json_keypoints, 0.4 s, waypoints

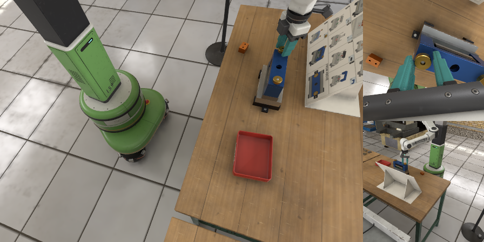R 826 171 985, 0 0 -100, 63 -78 0, 36. Base. Camera 796 -507 1561, -27 40 -87, 90 43 -8
{"arm": {"points": [825.7, 171.3, 1105.1, 808.6, 193.2, 985.1, 843.5, 149.8, 985.2]}, "base": [0.0, 0.0, 0.000]}

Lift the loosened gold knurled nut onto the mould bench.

{"arm": {"points": [825.8, 171.7, 1104.7, 824.9, 181.6, 984.7, 827.3, 161.7, 984.7]}, "base": [0.0, 0.1, 0.000]}
